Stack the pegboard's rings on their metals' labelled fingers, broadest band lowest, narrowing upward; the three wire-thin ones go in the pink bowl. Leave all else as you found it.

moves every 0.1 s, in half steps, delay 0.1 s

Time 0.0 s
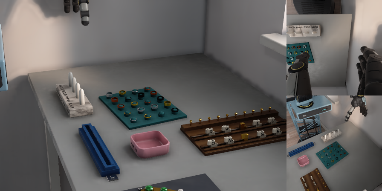C524 R450597641500600500472500596152t500408676i530590678m500590678r470590678e420451560

hold
B495500498
B482500492
B466500484
B455501478
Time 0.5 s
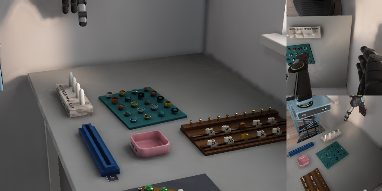C524 R448598639499600500473500596152t500408676i530590678m500590678r470590678e418451559

R498498498 B453501477
B460501482
B474500488
hold
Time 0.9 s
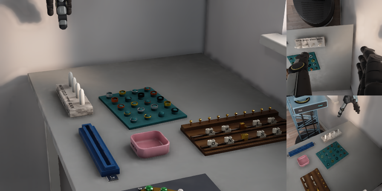C524 R435597629500600500479500598152t500408676i530590678m500590678r470590678e401451551

hold
hold
hold
hold
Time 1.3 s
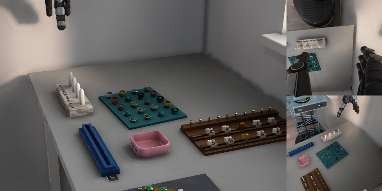C524 R435597628500600500479500598152t500408676i530590678m500590678r470590678e399451550

hold
Ri500501500r500501500
Ri500508497r500508497
Ri500517491r500517491
Ri500528483r500528483
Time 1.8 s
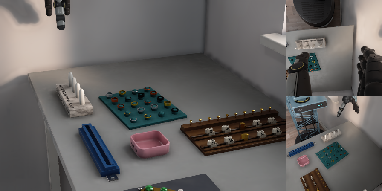C524 R435597628500600500479500598152t500408676i530592678m500590678r470592678e399451550

Ri500524485r500524485
Ri500518487r500518487
Ri500509492r500509492
hold
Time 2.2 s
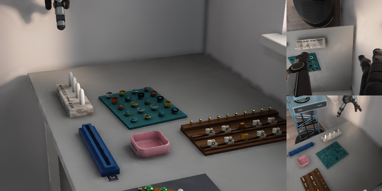C524 R435597628500600500479500598152t500407676i530620661m500590678r470620661e399451550

hold
R514514487504502501500t500503500m500498500
R528528476506504501500t500506500m500494500
R534534469504508501500t500509500m500491500
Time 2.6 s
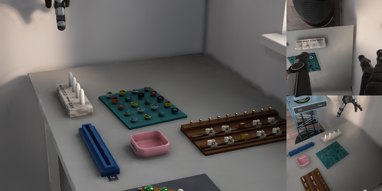C524 R436598628499600501480499598152t500408676i530624657m500590678r470624657e399451549

R534534469502508500500t500510500m500490500
R535536471502510500500t500510499m500490499
R537536470500510500500t500509499m500490499
R537536470500510500500t500507500m500489500
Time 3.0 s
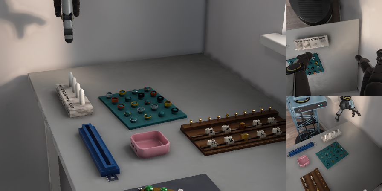C524 R444606621499600504486496599135t500419676i530624657m500578678r470624657e405453548

R535536471500510498500t500506500m500489500
R534534469500512498500t500506500m500489500
R534534469500512500500t500507500m500488500
R534536469500512500500t500508500m500488500
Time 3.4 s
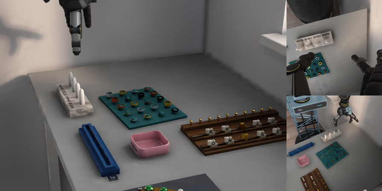C524 R451614615499600504494496600114t500427676i530624657m500565678r470624657e412456549

R535536471500514498500t500508499m500488500
R535536471500514498500t500509499m500488499
R535534471500512498500t500509500m500488494
R534534469500512500500t500509500m500488489
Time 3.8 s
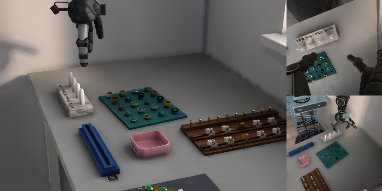C524 R459622608500600503504497600092t500436676i530624657m500551678r470624657e419460549

R535534471500510500500t500510500m500489485
R535536471500510498500t500510500m500490487
R537536470500510498500t500510498m500490492
R535536471500510500500t500510494m500496497
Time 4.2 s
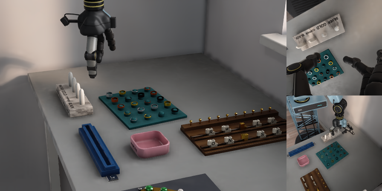C524 R467630601500600503513497599066t500446676i530624657m500535663r470624657e426464549

R534536469500510500500t500511488m500497499
R533536471500508498500t500511485m500498500
R528538476500506498500t500511487
R518538486t500510492
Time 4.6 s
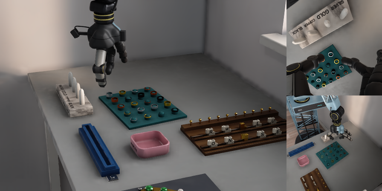C524 R474638595500600503520497598047t500459666i530624657m500530660r470624657e434469549

R507536493t500502503i500499502m500493498r500499502
R500522498t500495504i500501500m500499500r500501500
R500510500t500497499m500501500
Rt500502497
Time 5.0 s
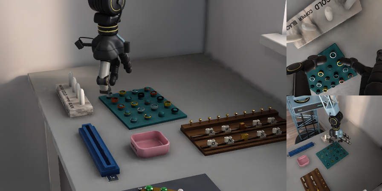C524 R477645593500600503521497598037t500465661i530625657m500525659r470625657e439473551

hold
hold
Rt500503499
hold
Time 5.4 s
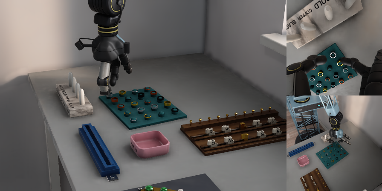C524 R477646593501600503521497598038t500467658i530625656m500529660r470625656e439474551

Rt500502500
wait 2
R498508498t500503500m500497500
R495514497t500505500m500495500
R496514499
R498508500t500504500m500495500
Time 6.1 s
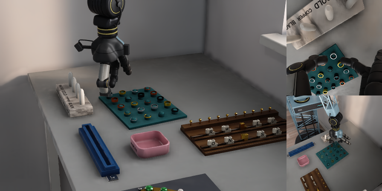C524 R476647592501600503521497598033t500470658i530625656m500527660r470625656e440474552

R500504500t500503500m500495501
R500502500t500503500
Rt500503499m500495500
Rt500504500m500494500
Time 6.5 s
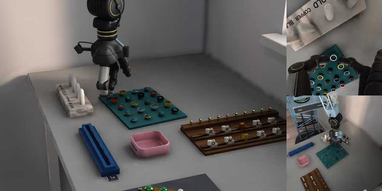C524 R476648593501600503521497598023t500474658i530625656m500521660r470625656e440475553

Rt500504500
Rt500504500m500495500
Rt500504500m500495500
Rt500504500m500495500
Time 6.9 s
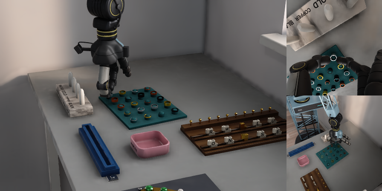C524 R476648593501600503521497598014t500478658i530625656m500515660r470625656e440475553

R500498500t500504500m500495500
Rt500505499m500495499
R500496500t500505499m500496499
R500492500t500505499m500497500
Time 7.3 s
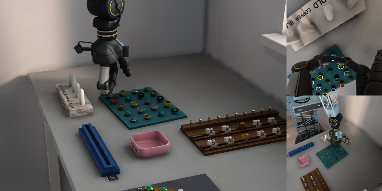C524 R476648593501600503521497598004t500482659i530625656m500510660r470625656e440475553

R494476501500502500500t500505500
R483458507500504500500t500505500
R455452521500510500500t500505500
R429456531500516500500t500501499i500499501m500497499r500499501
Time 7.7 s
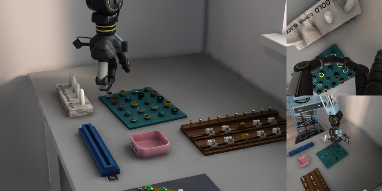C524 R475643593501600503523497597000t500487658i530625656m500508661r470625656e436471552

R414460538500520500500i500497502r500497502
R410460541500524500500i500497503r500497503
R412460538500522502500t500501499i500497502r500497502
R421466534500518502500i500496503r500496503
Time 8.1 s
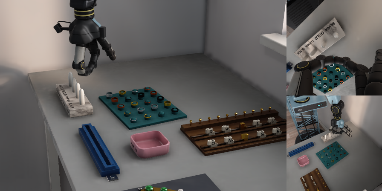C524 R457634601502600503537496593000t500487658i530623659m500507661r470623659e421462557

R446488523500512502500
R470508514i500497502r500497502
R489512506500502502500
R496506501i500499501r500499501
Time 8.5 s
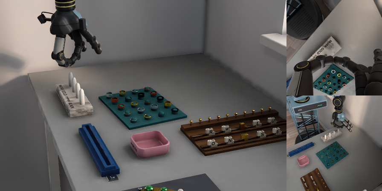C524 R445631607502600503545496589000t500487658i530619662m500507661r470619662e412459561

hold
hold
hold
R500500500
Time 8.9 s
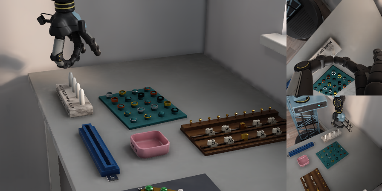C524 R444631607502600503546496589000t500487658i530618662m500507661r470618662e412459561

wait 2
R511494496t500500499i500501500m500500499r500501500
R528492488t500493500i500503498m500509500r500503498
R552504475t500485500i500505495m500518500r500505495
R573522467t500483501i500505495m500520500r500505495
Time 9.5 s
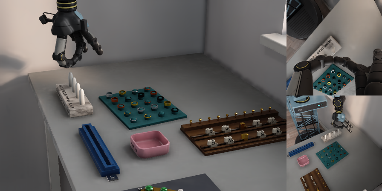C524 R447630606502600503546496589000t500486658i530619662m500509660r470619662e413459559

R586530462
R590530459
R586532460
R577536466t500499500
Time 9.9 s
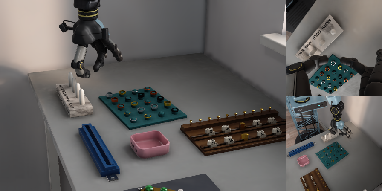C524 R465636598501600503546497589034t500471659i530624657m500528660r470624657e426465555

R553542477t500499499
R526540489t500500499
R507526496
R502510500
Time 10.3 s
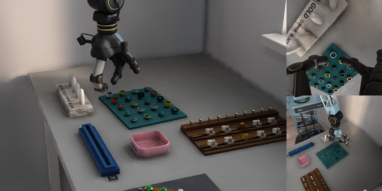C524 R476645593501600503546497589036t500469658i530624657m500528660r470624657e437472554

hold
hold
hold
hold
hold
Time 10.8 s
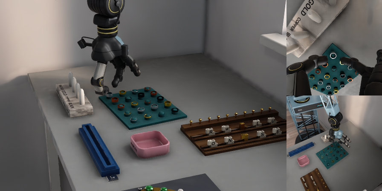C524 R477646592502600503546496589036t500469658i530624657m500528660r470624657e437473555

R500510500t500503500m500496499
R500518500t500505500m500495499
R500518500m500495500
R500510500t500504500m500495500
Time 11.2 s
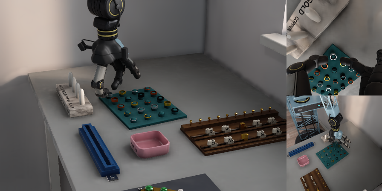C524 R477649592501600503546496589030t500472658i530624657m500525660r470624657e439474556

R500504500t500503500m500495500
Rm500495500
Rt500503500m500495500
Rt500504500m500495500
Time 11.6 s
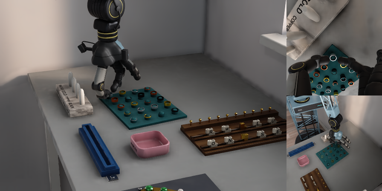C524 R477650593502600503546496589021t500475658i530624657m500520660r470624657e440475557

Rt500504500m500495500
Rt500504500m500495500
Rt500504500m500495500
Rt500500499i500500501m500499499r500500501
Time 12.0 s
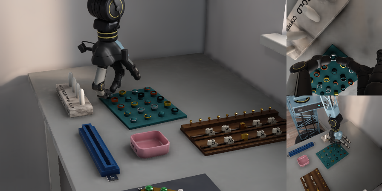C524 R477649593502600503546496589014t500478659i530624657m500515660r470624657e439475557

Ri500498502r500498502
R500500500i500496504r500496504
R500498500i500495505r500495505
R498492500t500502500i500496504m500498500r500496504
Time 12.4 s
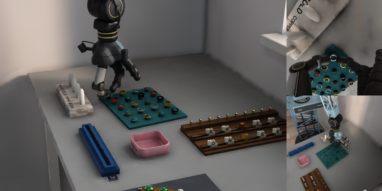C524 R477649593502600503546496589014t500478658i530622659m500515660r470622659e439475557

R494474501i500498502r500498502
R485456505i500500499r500500499
R457452519i500501499m500498499r500501499
R427458533t500501499
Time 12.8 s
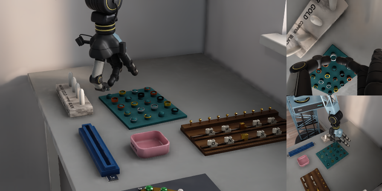C524 R474643593502600504546496589013t500479658i530619662m500515660r470619662e435471555

R412460540
R410458539
R413460536
R421468534
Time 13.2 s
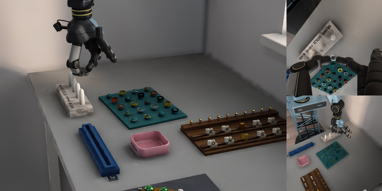C524 R456634602502600503546496589013t500478658i530618663m500515660r470618663e421463558

R444488526
R470508514
R489512506
R496506501
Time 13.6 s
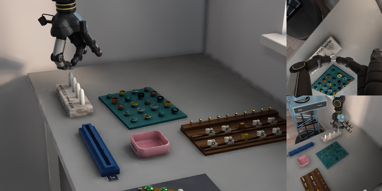C524 R445632607502600503546496589013t500478658i530618663m500515660r470618663e412459561

hold
hold
hold
R500500500
hold
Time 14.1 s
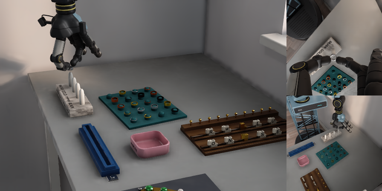C524 R445632607502600503546496589013t500478658i530618663m500515660r470618663e413460562

hold
R500508500
R500518502
R500528502
R500536502
